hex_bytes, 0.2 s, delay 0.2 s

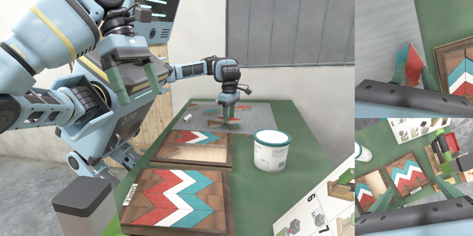R -87 113 453, 26 94 -21, -43 -8 -90, 110. L 214 372 922, 0 100 1, -71 0 -71, 40. Base. Camera 444, -3 36 93, 100 7 0

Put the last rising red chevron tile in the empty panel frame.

8008008008008008000007E2A387F87FB7FC879A8C800800800
